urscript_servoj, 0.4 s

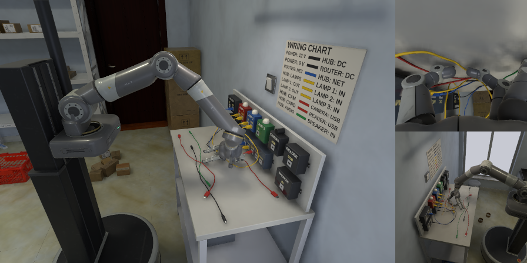R joints -6 62 -15 80 -102 -65 -16, 709 104 9, 5 53 -85, -98 17 5, 21, tips 0 -23 157, 30 126 156, 0 21 160, -30 125 157. Torso joints 780. Camera 507 -860 671, 4 89 -45, 100 -4 -1
servoj([-0.1083, 1.0797, -0.2678, 1.3936, -1.7845, -1.1354, -0.2752])
rq_move(219)
set_thumb([0.000, -0.023, 0.157])
set_index([0.030, 0.126, 0.156])
set_middle([0.000, 0.021, 0.160])
set_ring([-0.030, 0.125, 0.157])
set_torso([0.780])

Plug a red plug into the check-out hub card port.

servoj([-0.1084, 1.0902, -0.2658, 1.3939, -1.7786, -1.1199, -0.2918])
rq_move(218)
set_thumb([0.000, -0.024, 0.158])
set_index([0.030, 0.123, 0.158])
set_middle([0.000, 0.021, 0.161])
